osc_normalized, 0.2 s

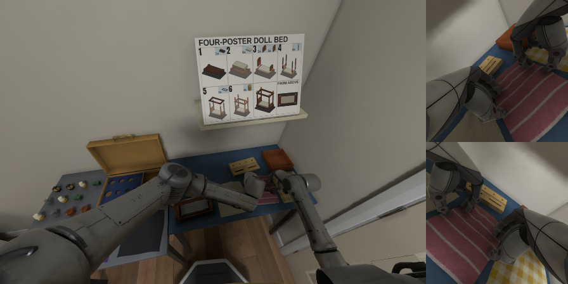R 517 -379 23, -1 6 -100, 98 20 0, 32, tips 15 27 134, 25 75 136, 6 75 136, -11 43 71. L 517 -249 22, -2 -5 -100, -98 19 1, 32, tips 15 -26 134, 26 -75 135, 7 -75 135, -11 -43 72. Base. Head -4 45. Camera 136 -9 784, 70 -5 -71, -7 -100 0

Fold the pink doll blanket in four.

[-0.002, 0.001, -0.007, 0.000, 0.000, 0.000, 0.39, 0.000, 0.000, 0.000, 0.000, 0.000, 0.000, 0.000, 0.000, 0.000, 0.000, 0.000, 0.000, 0.000, -0.006, -0.013, 0.000, 0.000, 0.000, 0.37, 0.000, 0.000, 0.000, 0.000, 0.000, 0.000, 0.000, 0.000, 0.000, 0.000, 0.000, 0.000, 0.000, 0.000, 0.000, 0.000, 0.000]
